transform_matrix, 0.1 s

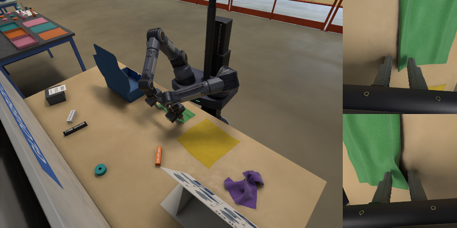R 452 -59 824, -33 5 -94, 94 -13 -33, 26. L 478 131 824, -33 5 -94, -93 13 33, 25. Base. Camera 1095 649 1675, -52 -49 -70, -64 77 -6
right matrix: 0.135 0.935 -0.327 0.452 0.991 -0.126 0.047 -0.059 0.003 -0.331 -0.944 0.824; gripper: 0.026
left matrix: -0.142 -0.934 -0.327 0.478 -0.990 0.134 0.048 0.131 -0.001 0.331 -0.944 0.824; gripper: 0.025
base: 0.000 0.000 0.000

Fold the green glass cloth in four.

right matrix: 0.135 0.950 -0.280 0.456 0.991 -0.129 0.039 -0.060 0.001 -0.283 -0.959 0.824
left matrix: -0.142 -0.949 -0.281 0.482 -0.990 0.137 0.040 0.131 0.001 0.283 -0.959 0.824
